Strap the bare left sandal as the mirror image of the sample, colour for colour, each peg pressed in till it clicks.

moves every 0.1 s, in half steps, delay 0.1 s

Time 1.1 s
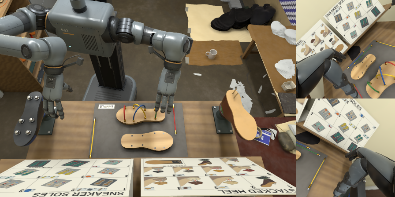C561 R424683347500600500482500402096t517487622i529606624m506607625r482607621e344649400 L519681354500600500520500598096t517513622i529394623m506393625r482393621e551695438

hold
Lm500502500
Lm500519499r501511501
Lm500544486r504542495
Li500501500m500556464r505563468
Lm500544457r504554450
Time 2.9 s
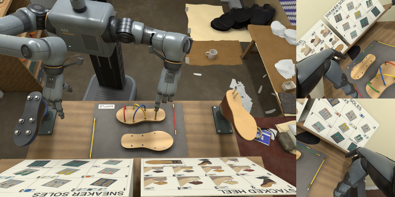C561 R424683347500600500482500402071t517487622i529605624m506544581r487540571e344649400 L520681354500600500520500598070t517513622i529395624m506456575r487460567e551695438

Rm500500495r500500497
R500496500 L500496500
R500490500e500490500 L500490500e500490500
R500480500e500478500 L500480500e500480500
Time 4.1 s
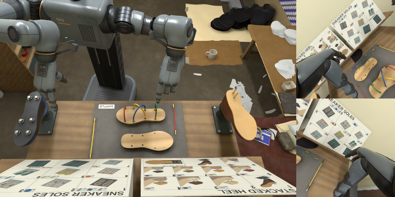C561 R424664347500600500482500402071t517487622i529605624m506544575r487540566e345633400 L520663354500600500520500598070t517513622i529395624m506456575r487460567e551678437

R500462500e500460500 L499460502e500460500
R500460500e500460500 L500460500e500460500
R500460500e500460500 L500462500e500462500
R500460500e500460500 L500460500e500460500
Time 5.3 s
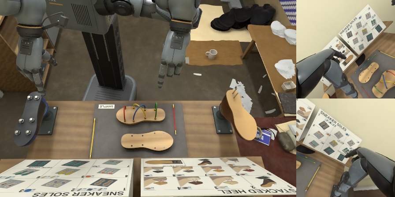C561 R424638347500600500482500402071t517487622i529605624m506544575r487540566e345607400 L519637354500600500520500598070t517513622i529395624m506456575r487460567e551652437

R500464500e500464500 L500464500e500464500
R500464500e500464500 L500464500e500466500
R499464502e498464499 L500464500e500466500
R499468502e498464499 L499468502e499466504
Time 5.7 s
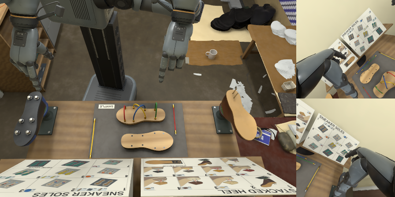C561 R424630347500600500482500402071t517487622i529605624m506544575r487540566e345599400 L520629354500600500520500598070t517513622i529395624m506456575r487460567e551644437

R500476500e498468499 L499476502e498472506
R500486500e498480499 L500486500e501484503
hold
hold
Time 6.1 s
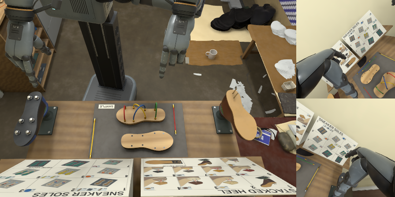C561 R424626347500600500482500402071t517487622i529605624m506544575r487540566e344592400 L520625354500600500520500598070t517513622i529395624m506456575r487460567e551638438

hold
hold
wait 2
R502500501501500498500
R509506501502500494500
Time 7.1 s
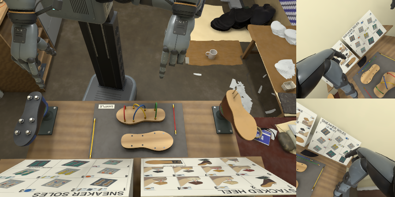C561 R429629348509600503483505402071t517487622i529605624m506544575r487540566e344595399 L520625354500600500520500598070t517513622i529395624m506456575r487460567e551638438

R552530519515500462500e494526494
R558530524518502457500e492528495
R564528527524504451500e493534493
R569522530529508445500e490540493
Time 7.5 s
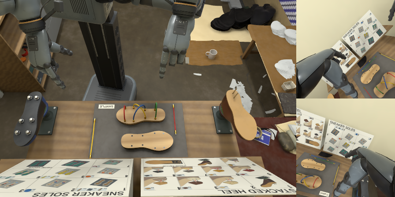C561 R441635352535593515486521403071t517487622i529605624m506544575r487540566e343600398 L520625354500600500520500598070t517513622i529395624m506456575r487460567e551638438

R572514533534512441500e490544493
R571502534540516438500e489548495
R567490529546522432500e491552496
R562480522554526428500e483556501
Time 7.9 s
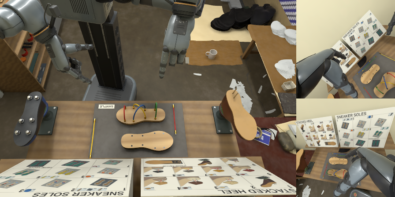C561 R458637360571563531493550413071t517487622i529605624m506544575r487540566e341609396 L520625354500600500520500598070t517513622i529395624m506456575r487460567e551638438

R553470511560530427500e487556501
R538464496568536425500e489566502
R523460479575540425500e486566507
R506462461581544424500e489566510
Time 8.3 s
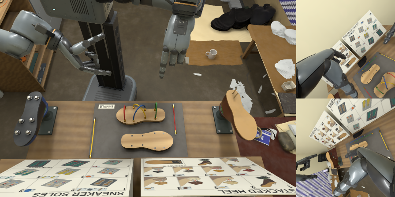C561 R471629363597502526513582444071t517487622i529605624m506544575r487540566e339621396 L520625354500600500520500598070t517513622i529395624m506456575r487460567e551638438

R490468446591548423500e492568512
R474478438602550421500e493568514
R464488441610546419500
R458498451610540419500
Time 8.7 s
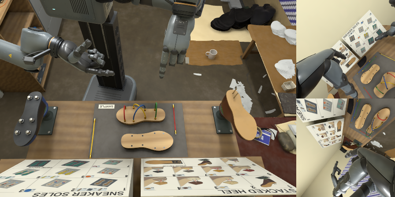C561 R469620350581448472553585495071t517487622i529605624m506544575r487540566e337635398 L520625354500600500520500598070t517513622i529395624m506456575r487460567e551638438

R457508460607534420500e499552516
R457520467605530420500e502548516
R455530473602528421500e505544515
R454540475597528420500e505540515
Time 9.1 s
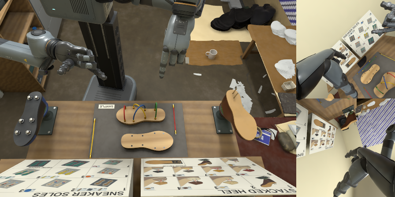C561 R458622338535463414593527526071t517487622i529605624m506544575r487540566e337645402 L520625354500600500520500598070t517513622i529395624m506456575r487460567e551638438

R453548477596530419500e505538515
R453556484592532421500e503532514
R456564490588536424500e505526510
R459568497584540426500e506524509
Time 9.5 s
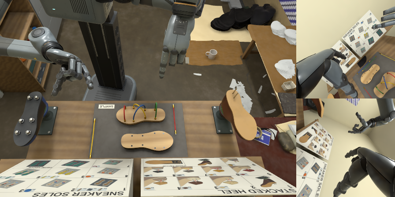C561 R447635333509523403590457499071t517487622i529605624m506544575r487540566e337653405 L520625354500600500520500598070t517513622i529395624m506456575r487460567e551638438

R459572504579542430500e505522510
R462574511573546435500e505522510
R463572516567548441500e505522510
R466572523563548448500e505520510
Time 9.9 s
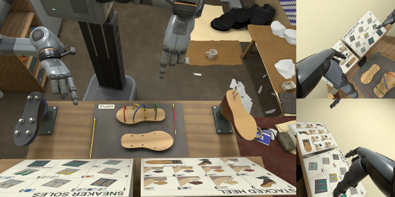C561 R438652334509572431549437440071t517487622i529605624m506544575r487540566e338659407 L520625354500600500520500598070t517513622i529395624m506456575r487460567e551638438

R467570529559550453500e505518510
R468566534555550460500e503516509
R470560535548548467500e503514509
R472554536542546472500e505514508
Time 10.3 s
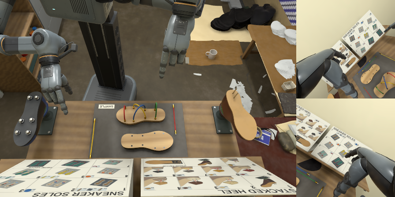C561 R431669341521591465500464407071t517487622i529605624m506544575r487540566e339663410 L520625354500600500520500598070t517513622i529395624m506456575r487460567e551638438

R475546539538542479500e505512508
R477540535534538484500e504510505
R479532532528536487500e504508505
R480528530523532491500e504508505
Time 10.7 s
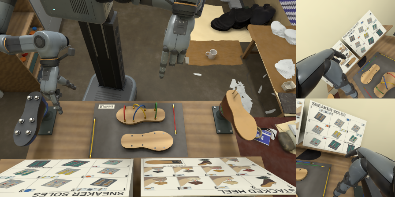C561 R425680350530594484465495407071t517487622i529605624m506544575r487540566e339666413 L520625354500600500520500598070t517513622i529395624m506456575r487460567e551638438

R485524526520526494500e502506504
R489518521517520497500e503504502
R489512517511514498500e501504503
R492508512507510500500e499504502
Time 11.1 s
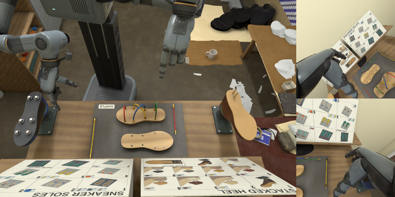C561 R422685356533594492446512416071t517487622i529605624m506544575r487540566e340668414 L520625354500600500520500598070t517513622i529395624m506456575r487460567e551638438

hold
hold
R500500500500500500500
B494500501
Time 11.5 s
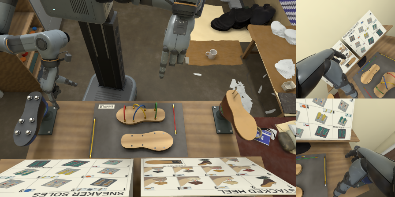C561 R421687357533594493443515419071t517487622i529605624m506544575r487540566e340668414 L520625354500600500520500598070t517513622i529395624m506456575r487460567e551638438

B481500502
B466500503
B455500505
B450500506
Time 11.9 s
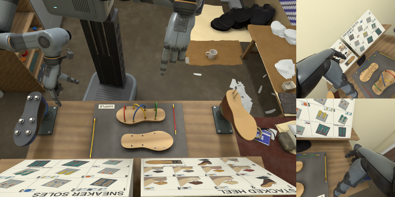C561 R423687363534594494443516419071t517487622i529605624m506544575r487540566e341668421 L521625360500600501519499598070t517513622i529395623m506456575r487460567e552638446

B452500506
B460500505
B474500503
B490500501
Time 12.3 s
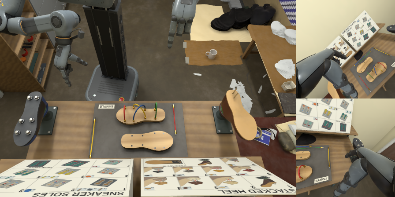C561 R429686386533594493444514418071t517487622i529605624m506544575r487540566e346668440 L527624385500600500518500598070t517513622i529395623m506456575r487460567e557638468

B499500504
B502500511
B503500521
B503500530
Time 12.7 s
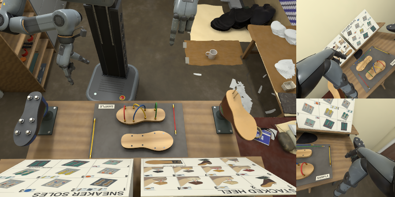C561 R431687387534594495446515417071t517487622i529605624m506544575r487540566e348668441 L529625387500600501516500599070t517513622i529395623m506456575r487460567e558638473

R504498505 L504498508 B503500538
B504500544
B505500550
L500500497 B505500557
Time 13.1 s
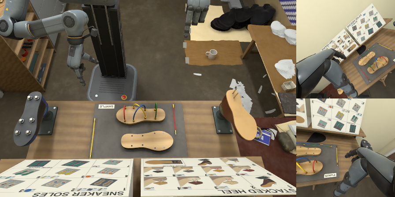C561 R444686387534594498455515412071t517487622i529605624m506544575r487540566e355669431 L542625398500600500505500600070t517513622i529395623m506456575r487460567e560638485

B505500562
R503498503 B506500568
L501500504 B507500572
L501500502 B507500576
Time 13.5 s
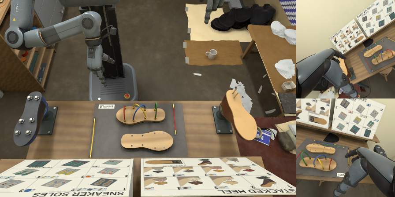C561 R465687388534594505472515405071t517487622i529605624m506544575r487540566e370669415 L559625417500600500486500599070t517513622i529395623m506456575r487460567e561638506

B507500579
R500500500 B507500581
B507501582
B507501583
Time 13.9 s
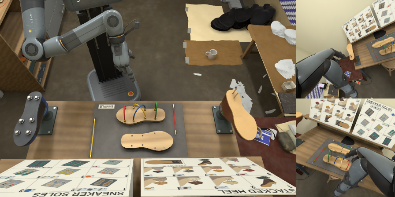C561 R492687395532594513495515401071t517487622i529605624m506544575r487540566e393669399 L576625446500600500463500593070t517513622i529395623m506456575r487460567e557638533

B507501582
B508501580
B508501578
B507500575
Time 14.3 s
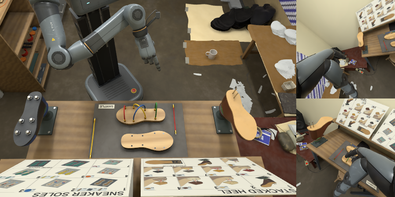C561 R517687410527594520520515403071t517487622i529605624m506544575r487540566e420669389 L586625481500600500441500581070t517513622i529395623m506456575r487460567e546638560

B506500571
B506500566
B505500560
B505500554
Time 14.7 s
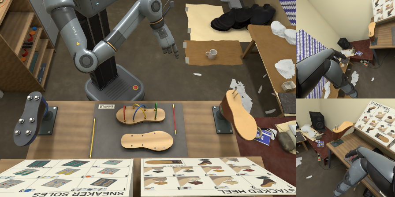C561 R535687428522594525541515410071t517487622i529605624m506544575r487540566e446669386 L587625511500600500425500566070t517513622i529395623m506456575r487460567e530638580

R498500498 B504500548
B504500541
L498500498 B503500534
B502500526
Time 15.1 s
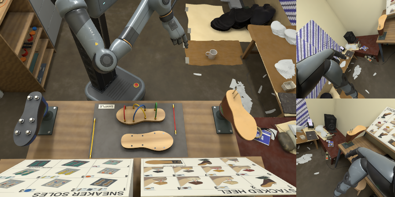C561 R545687442518594529554515417071t517487622i529605624m506544575r487540566e463669387 L584625533500600500416500554070t517513622i529395623m506456575r487460567e518638592

R499500498 B502500518
L501498496 B501500509
B501500501
R499500498 B502500491
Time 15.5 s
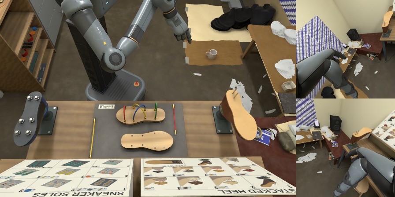C561 R549687448517594530559515421071t517487622i529605624m506544575r487540566e470669388 L582625541500600500413500549070t517513622i529395623m506456575r487460567e512638596

L498500499 B505500479
L501500498 B508500468
B511500459
R501502494 L504502493 B513500450
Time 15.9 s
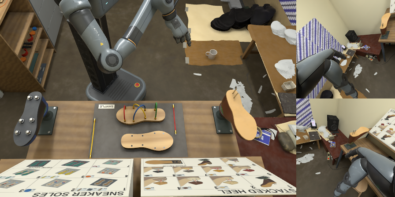C561 R548686442518594529555514417071t517487622i529605624m506544575r487540566e466669386 L586624532500600500415500553070t517513622i529395623m506456575r487460567e520638591

B515499442
B516499436
L498498498 B518499431
R498500498 B519499427
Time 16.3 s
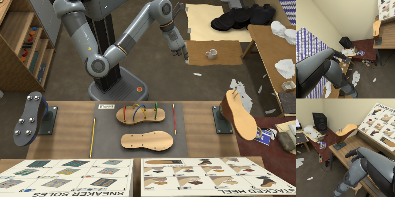C561 R543687420523594525540515409071t517487622i529605624m506544575r487540566e453669379 L597625502500600500426500567070t517513622i529395623m506456575r487460567e541638572

B520499423
B521498421
B521498421
B520499424
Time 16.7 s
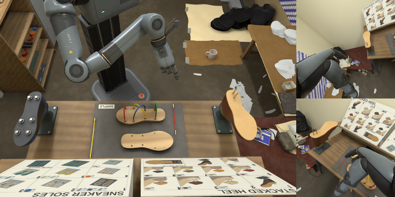C561 R531687393528594519518515403071t517487622i529605624m506544575r487540566e434669374 L603625460500600500444500583070t517513622i529395623m506456575r487460567e565638541

B520499428
B519499430
B517499435
B515499443
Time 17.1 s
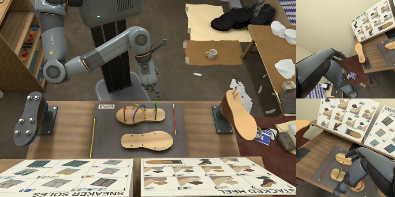C561 R514687369532594513495515401071t517487622i529605624m506544575r487540566e415669373 L599625419500600500464500593070t517513622i529395623m506456575r487460567e580638507

B513499452
B510499461
R502498503 B508499471
L502498506 B505500481
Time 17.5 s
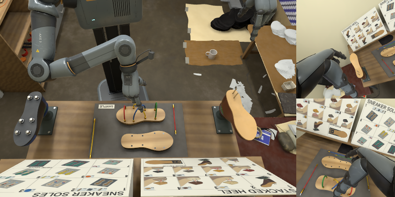C561 R499687356533594508480515403071t517487622i529605624m506544575r487540566e402669376 L591625392500600501479499598070t517513622i529395623m506456575r487460567e586638482

B502500491
L502500506
hold
hold
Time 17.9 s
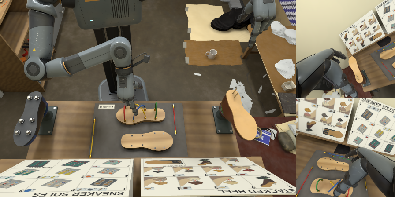C561 R495687353534594506476515404071t517487622i529605624m506544575r487540566e399669377 L588625386500600500482500598070t517513622i529395623m506456575r487460567e587638476

R500500500 L499500498
hold
hold
hold
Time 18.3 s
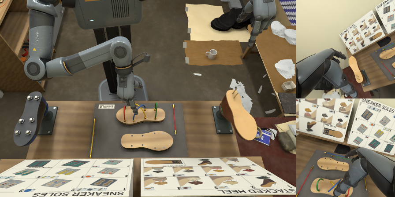C561 R495687354533594506476515404071t517487622i529605624m506544575r487540566e399669376 L588625387500600500482500598070t517513622i529395623m506456575r487460567e587638476

R497498500500496500500t500501500i500497501 L490500500501506502500t500499500i500503501
R495498496500492500500t500506502i499488502 L476502497502512506500t500494502i499512502
R488496494500486500500t500512502i499484499 L454506491503522510500t500488502i498517499
R483494490502480499500t500514501i499486497 L432510487506532515500t500486501i499514497
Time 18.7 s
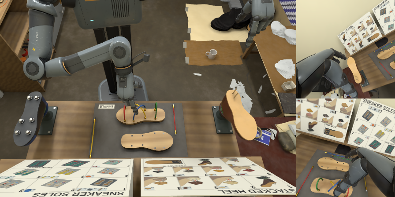C561 R495686353533594507479515403068t517488622i529601625m506544575r487540566e398668376 L586625386498600501486499599068t517512622i529399625m506456575r487460567e587638476

R478496486500474497500t500510500i499489491 L415514484510540517500t500490500i499510491
R475498486500470497500t500508495i499489486 L402518483511544519500t500492495i499510486
R472498485500470500500t500510488i499489488 L398520484512542521500t500490488i499511488
R472502485500470500500t500512485i499490493 L397524482514540520500t500488485i499511493e508466477
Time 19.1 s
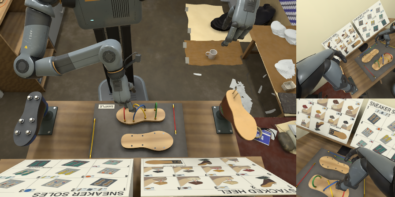C561 R491686351532594514498515401043t517503623i527582616m506544575r487540566e389666377 L568628384487599510516492598043t517497623i527418616m506456575r487460567e588636471

R473504482500472500500t500511488i499490498 L396530481515538518500t500489488i499510498e508452477
R471506484500472500500t500510493i499489499 L395534483517534517500t500490493i499511499
R472508485500474500500t500510498i500494500 L401532484515530514500t500490498i499506500
R476510487500478500500t500511499i500495499 L411532485514524512500t500489499i499505499
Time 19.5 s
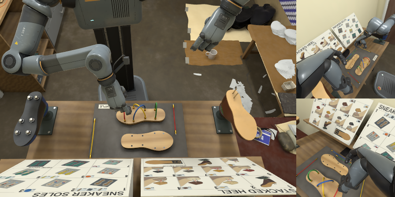C561 R484686348528594520520515403023t517517608i526569609m506544575r487540566e379663379 L545635381480594527544484588022t517483608i526431609m506456575r487460567e590626465

R476510487498482501500t500509500i500496500 L419532486513520511500t500491500i500504500e498450460
R476512487498482501500t500505500i500499500 L423534488513516511500t500495500i500501500e503506442
R478514489500482503500t500500498i499493497m500500499r500500499 L420536488512514511500t500500498i499507497m500500499r500500498e503552422
R476516487500482503500t500498500i500499500m500500501r500500501 L411544485514512510500t500502500i500501500m500500501r500500499e498562413
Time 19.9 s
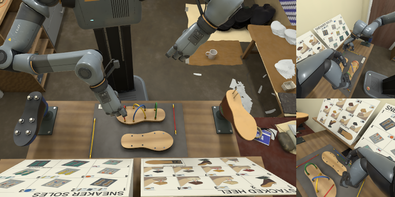C561 R479689345524594523535514407009t517528608i525563609m506544575r487540566e372660382 L527642379478588541559479578008t517472608i525437609m506456575r487460567e590617455

R471518484497480502500t500501500 L400556483517510510500t500499500r500500501
R466522483497478502500t500503501m500500501r500500501 L391564484517508510500t500497501m500500501r500500501
R464526484497478502500t501505498i500496498m500500499r500500499 L389570485516502508500t501495498i500504498m500500499r500500499
R467530484495480503500t501510496i499490495m500500497r500500497 L395574486515496507500t501490496i499510495m500500497r500500497
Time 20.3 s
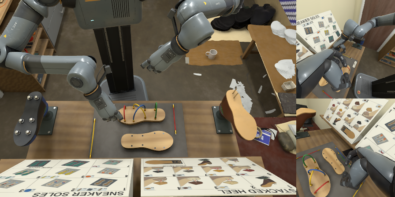C561 R473693341518595525549513414008t517528608i525562609m506544575r487540567e367657384 L505653376476580554568474569008t517472608i525438609m506456575r487460567e587632434

R467532484495482503500t500501500i500501500m500500499r500500499e478484511 L400580487513488508500t500499500i500499500m500500499r500500501
R467532484495484503500m500500501r500500501 L408584487511480509500m500500501r500500501
R467534484494486502500t499495502 L414588490510474507500t499505502r500500502
R466538487494486502500 L420588491507468507500
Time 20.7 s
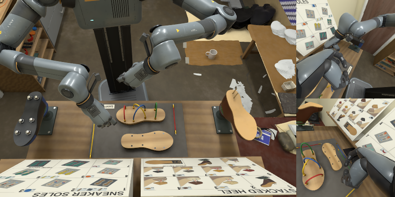C561 R465700337512597523560511421002t518533606i525560608m506544574r487540566e362654386 L483670373468572561564469570002t518467606i525440608m506456574r487460566e579645421

R465538485492488503500i500501501 L427590490506462508500
R468538486492488503500 L437590493505458507500
R469542488492490503500 L445590495502452503500
R469542488492492503500 L450590496500448503500
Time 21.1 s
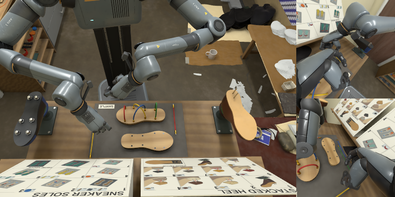C561 R458709334508598519568509427007t517530607i525563609m506544575r487540567e359654389 L466689370450566555546466582006t517470607i525438608m506456575r487460567e573657420

R469544488492494503500 L457588498500446503500
R469544488492494503500 L463588499500442503500
R469546488492496503500 L468586500498440501500
R469546488492498503500 L474584501497438500500
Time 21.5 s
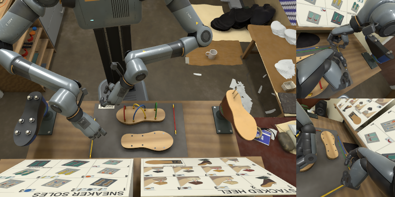C561 R451719331505599513572506431007t517530607i525563609m506544575r487540567e358655392 L455708369431565532511466593006t517470607i525438608m506456575r487460567e564675430

R470546489491498504500 L480582502496438498500
R471548491490498503500 L483582504498436497500
R473548490491500501500 L487580506499434496500e393552595
R476546490492502503500 L492574506500436493500e398534577
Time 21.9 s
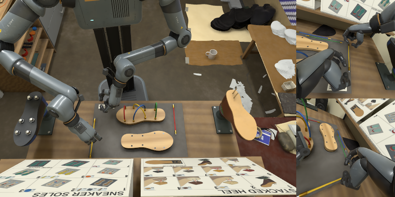C561 R444729328502600507573503432007t517530607i525563609m506544575r487540567e357658395 L449726367425566498469467589006t517470607i525438608m506456575r487460567e545693450

R480540492492504503500 L496566505501442494500e413520554
R484532494492504503500 L501552504501454494500e439510528
R489522495 L503534505499470496500e463504514
R495512496 L502520503500484497500
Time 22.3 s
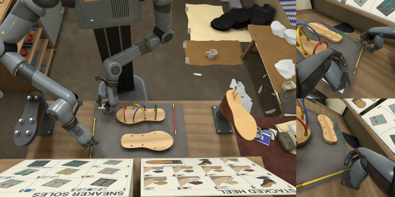C561 R439738326500600501571501430007t517530607i525563609m506544575r487540567e357662398 L448740367435569469434468568006t517470607i525438608m506456575r487460567e526698461

hold
R500500500 L503502500500498500500
hold
hold
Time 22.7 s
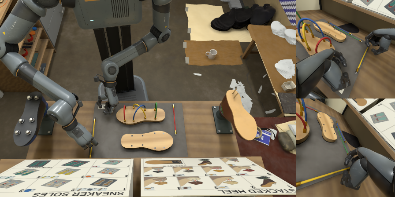C561 R439740325500600500571500430007t517530607i525563609m506544575r487540567e358663399 L448742367438569464429469563006t517470607i525438608m506456575r487460567e524698462

R502498496496494501500
R505498489494486502500 L503502500
R507498478492474503500 L504502499500498500500
R510498473489464505500 L504500499
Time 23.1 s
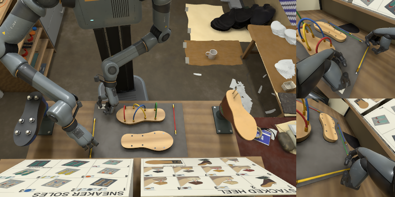C561 R439739323499600497577499436007t517530607i525563609m506544575r487540567e358662397 L449742367438569464429469563006t517470607i525438608m506456575r487460567e524698463

R511500468486458505500 L504500499
R510504469487460502500 L506500498
R507506475491472501500
R504508485496484501500 L502500499500498500500
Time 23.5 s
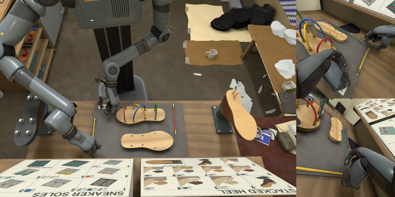C561 R442740316498599487592496461007t517530607i525563609m506544575r487540567e361655388 L450742367438569463428469562006t517470607i525438608m506456575r487460567e524698463

R503504493
hold
hold
R497516490
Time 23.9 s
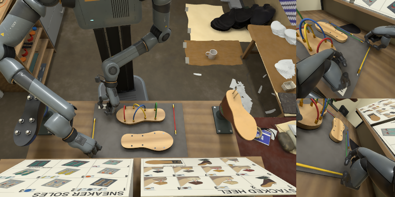C561 R442741315499599486594496465007t517530607i525563609m506544575r487540567e363654385 L450742367438569463428469561006t517470607i525438608m506456575r487460567e524698463

R493532480
R493540480500498500500 L500500500
R496538483e525508483
R497526490
